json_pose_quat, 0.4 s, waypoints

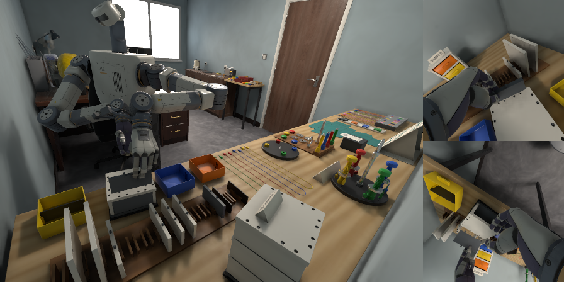R 391 244 921, 72 69 1, 1 0 -100, 27, tips 15 25 125, 21 68 126, 4 68 126, -12 68 122, -28 71 109. L 538 407 940, 17 -7 -98, -71 -70 -7, 6, tips 15 -37 125, 21 -58 126, 5 -58 126, -10 -40 66, -21 -39 59. Base. Camera 956 738 1314, -87 -21 -44, -27 96 8
{"right": {"position": [0.391, 0.244, 0.921], "rotation": [0.652, -0.648, 0.275, -0.281], "gripper": 0.027, "thumb": [0.015, 0.025, 0.125], "index": [0.021, 0.068, 0.126], "middle": [0.004, 0.068, 0.126], "ring": [-0.012, 0.068, 0.122], "little": [-0.028, 0.071, 0.109]}, "left": {"position": [0.538, 0.407, 0.940], "rotation": [0.001, 0.917, -0.389, 0.094], "gripper": 0.006, "thumb": [0.015, -0.037, 0.125], "index": [0.021, -0.058, 0.126], "middle": [0.005, -0.058, 0.126], "ring": [-0.010, -0.040, 0.066], "little": [-0.021, -0.039, 0.059]}, "base": [0.000, 0.000, 0.000]}

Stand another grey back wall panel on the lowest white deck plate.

{"right": {"position": [0.391, 0.244, 0.920], "thumb": [0.014, 0.026, 0.125]}, "left": {"position": [0.539, 0.406, 0.929], "rotation": [0.004, 0.917, -0.388, 0.096], "gripper": 0.000, "thumb": [0.016, -0.044, 0.123], "index": [0.021, -0.054, 0.124], "middle": [0.005, -0.056, 0.125]}}
